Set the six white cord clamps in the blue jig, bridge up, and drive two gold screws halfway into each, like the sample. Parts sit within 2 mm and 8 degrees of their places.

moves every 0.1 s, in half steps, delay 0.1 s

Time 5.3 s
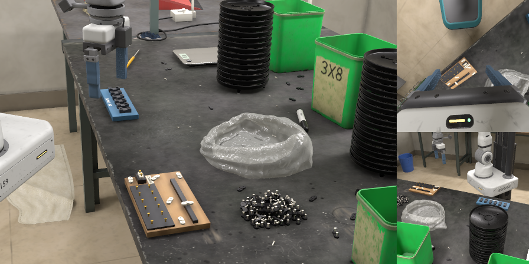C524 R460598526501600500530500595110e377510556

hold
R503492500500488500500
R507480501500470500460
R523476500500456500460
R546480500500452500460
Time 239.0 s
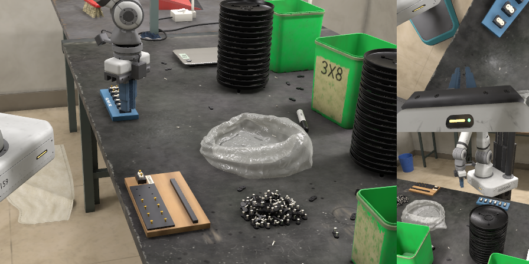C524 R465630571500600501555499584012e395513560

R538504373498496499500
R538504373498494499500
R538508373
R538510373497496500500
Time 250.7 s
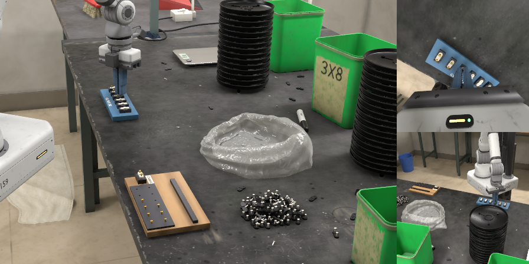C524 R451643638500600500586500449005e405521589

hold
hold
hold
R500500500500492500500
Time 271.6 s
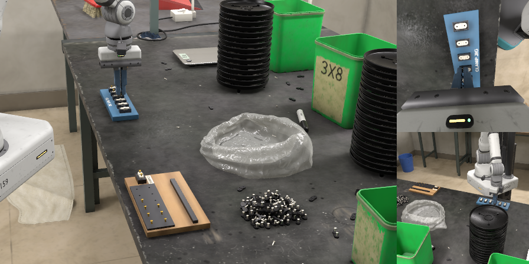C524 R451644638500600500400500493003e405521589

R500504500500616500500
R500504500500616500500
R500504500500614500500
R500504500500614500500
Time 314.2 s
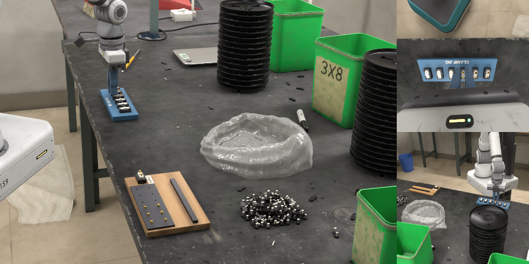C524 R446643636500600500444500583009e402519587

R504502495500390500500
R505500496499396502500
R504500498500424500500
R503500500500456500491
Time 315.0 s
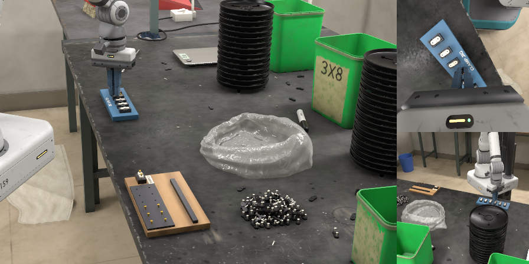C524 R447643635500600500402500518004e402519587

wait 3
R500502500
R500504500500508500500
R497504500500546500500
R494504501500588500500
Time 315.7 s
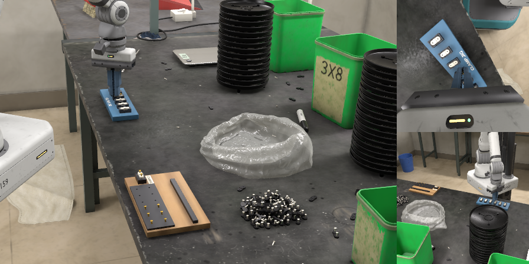C524 R447644635500600500403500524004e402519587

R495504504500612500500
R495504504499616502500
R496504505499616502500
R498504506500616500500
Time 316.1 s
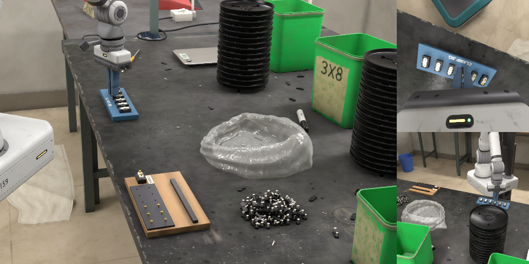C524 R446644636500600500448500585004e402519588

R498504506500616500500
R501504506500616500500
R501504506500618500500
R504504505500610500500
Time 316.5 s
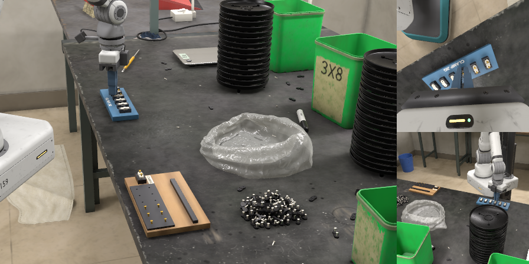C524 R446644637500600500529500596004e402519588

R502504504500570500500
hold
R500504500500506500500
hold
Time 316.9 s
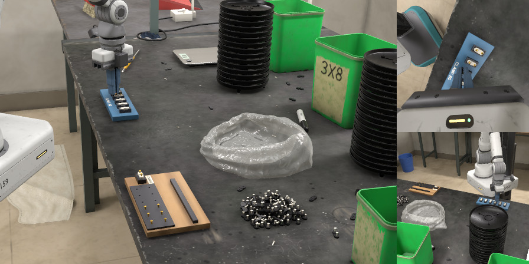C524 R446644638500600500565500576004e402520589

hold
R500502500
R500500500500500500510
R500500500500500500506
hold
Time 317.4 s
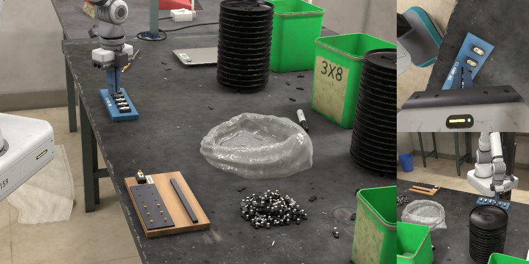C524 R446644638500600500565500576008e402520589

hold
R498500499500492500500
R498498496500456500500
R498496496500416500500
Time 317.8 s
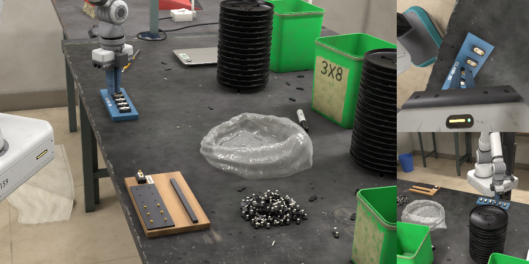C524 R446644638500600500561500579009e402520588

R499496494500396500500
R499500494500392500500
R501500493500390500500
R501500493499390502500
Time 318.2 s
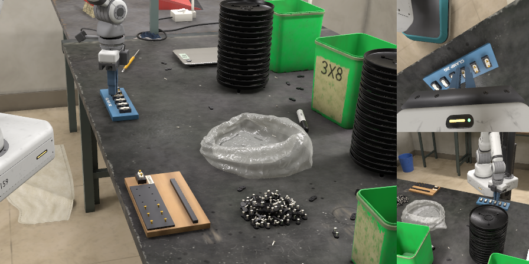C524 R446643637501600500491500600009e401519587

R502500494499392502500
R504502495500392500500
R506502495500390500500
R505500496500396500500
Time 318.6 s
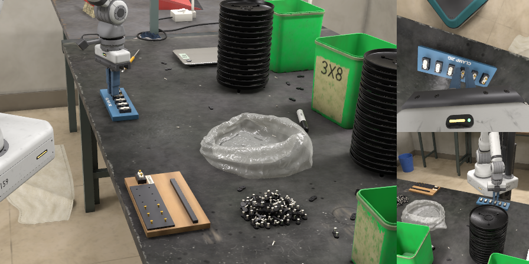C524 R446643636500600500422500563009e402519587

R504500498500424500500
R501500498500456500491
R501500498500480500500
hold
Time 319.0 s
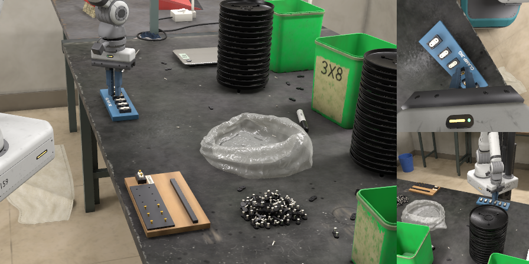C524 R447644635500600500402500519008e402519587

hold
hold
hold
R500502500
R499504502500508500500
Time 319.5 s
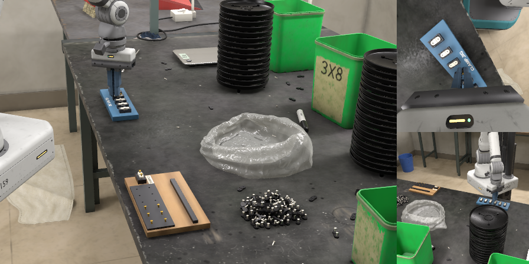C524 R447644635501600500402500518004e402519587

R496504502500546500500
R496504502500590500500
R495504504500612500500
R496504505500616500500
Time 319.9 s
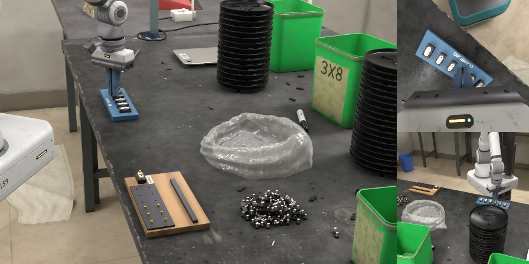C524 R446644636501600500425500566004e402519587

R496504505500616500500
R498504506500616500500
R501504506500616500500
R501504506500616500500
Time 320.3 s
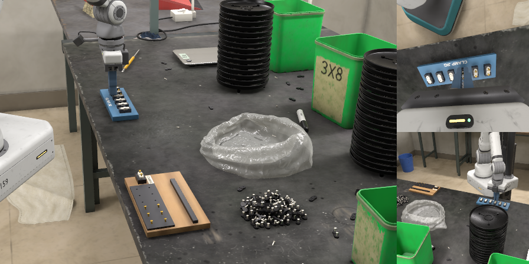C524 R445644637501600500498500600004e402519588

R504504505500616500500
R504504505500610500500
R503504502500570500500
R501504498500528500500
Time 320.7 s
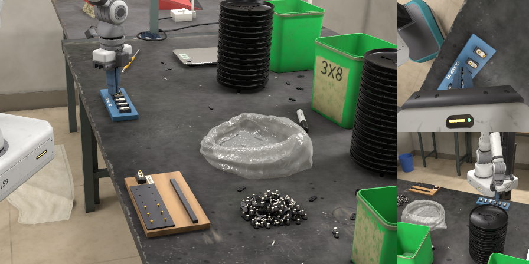C524 R446644638500600500563500577004e402520589

hold
hold
R500502497499500502510
R500500497499500502508
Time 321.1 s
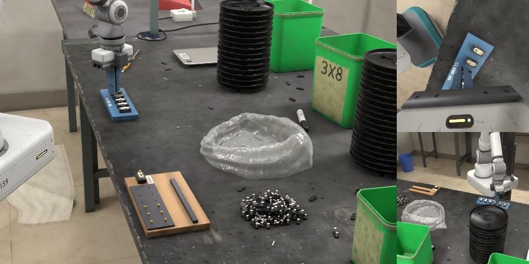C524 R446644638500600501565499576004e402520589

hold
hold
hold
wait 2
R501486498
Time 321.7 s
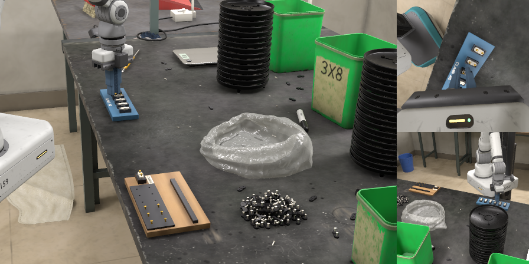C524 R446644638500600500565500576012e402520589

R502474494500498500500
R508466473500496500500
R515466451500496500500
R523468424500496500500
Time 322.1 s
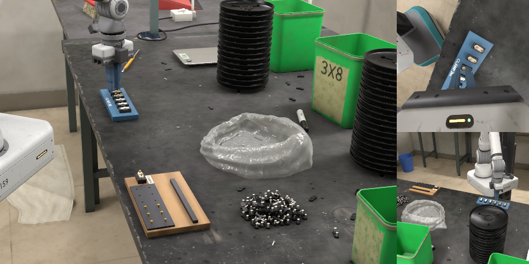C524 R447638634500600500564500577012e399517583

R528472405500496500500
R530478389500496500500
R535482380498496499500
R537486377498496499500
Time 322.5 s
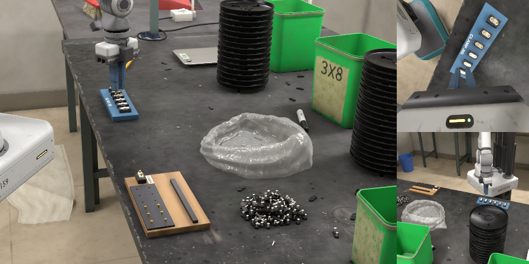C524 R453633613500600501562499579012e395514571

R536490376498496499500
R537494374500496500500
R537494374498496499500
R537496374497496500500
